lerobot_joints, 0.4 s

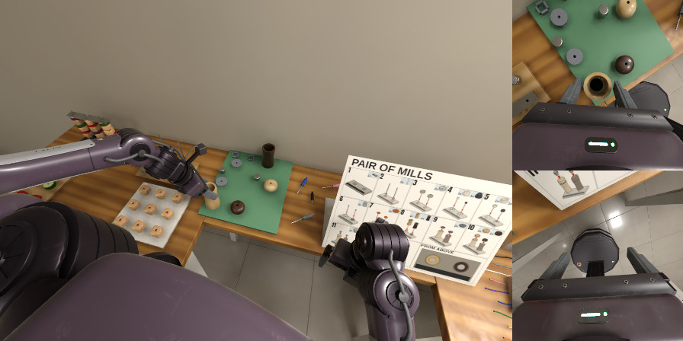R joints -2 1 -29 117 0 -114 29, 371 -56 90, 0 0 -100, 0 -100 0, 110. L joints 103 108 -125 121 -45 -9 -106, 383 403 99, 42 -17 -89, -37 -93 0, 61. Torso joints 790. Base. Head 33 49. Camera 118 46 678, 55 36 -76, 55 -84 0
{"right_j1.pos": -2.4, "right_j2.pos": 1.3, "right_j3.pos": -29.2, "right_j4.pos": 116.9, "right_j5.pos": 0.0, "right_j6.pos": -114.2, "right_j7.pos": 29.2, "right_grip.pos": 100, "left_j1.pos": 103.2, "left_j2.pos": 107.9, "left_j3.pos": -125.4, "left_j4.pos": 120.5, "left_j5.pos": -45.1, "left_j6.pos": -9.0, "left_j7.pos": -105.8, "left_grip.pos": 55, "t1.pos": 789.9, "forward.pos": 0.0, "left.pos": 0.0, "turn_left.pos": 0.0, "pan.pos": 33.2, "tilt.pos": 49.2}

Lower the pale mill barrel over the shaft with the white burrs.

{"right_j1.pos": -2.3, "right_j2.pos": 1.3, "right_j3.pos": -29.2, "right_j4.pos": 116.9, "right_j5.pos": 0.0, "right_j6.pos": -114.3, "right_j7.pos": 29.2, "right_grip.pos": 100, "left_j1.pos": 102.9, "left_j2.pos": 107.6, "left_j3.pos": -125.9, "left_j4.pos": 120.2, "left_j5.pos": -44.2, "left_j6.pos": -9.0, "left_j7.pos": -106.0, "left_grip.pos": 38, "t1.pos": 789.8, "forward.pos": 0.0, "left.pos": -0.1, "turn_left.pos": 0.0, "pan.pos": 33.1, "tilt.pos": 49.2}
